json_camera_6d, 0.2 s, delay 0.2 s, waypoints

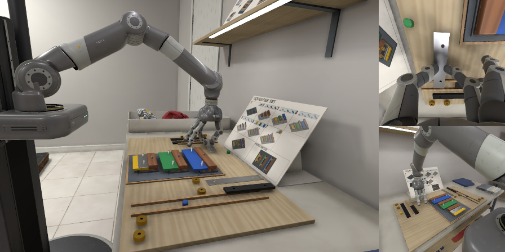R 93 70 993, -4 96 28, -98 1 -18, 10, tips 0 -19 176, 30 99 175, 0 14 179, -30 106 171. Base. Camera 341, 4 -97 -23
{"arm": {"position": [0.093, 0.070, 0.993], "rotation": [0.177, 0.287, -0.941, -0.983, 0.010, -0.182], "gripper": 0.010, "thumb": [0.000, -0.019, 0.176], "index": [0.030, 0.099, 0.175], "middle": [0.000, 0.014, 0.179], "ring": [-0.030, 0.106, 0.171]}, "base": [0.000, 0.000, 0.000]}

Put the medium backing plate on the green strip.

{"arm": {"position": [0.084, 0.028, 0.968], "rotation": [0.382, 0.276, -0.882, -0.923, 0.057, -0.381], "gripper": 0.000, "thumb": [0.000, -0.011, 0.173], "index": [0.030, 0.097, 0.176], "middle": [0.000, 0.001, 0.173], "ring": [-0.030, 0.100, 0.174]}, "base": [0.000, 0.000, 0.001]}
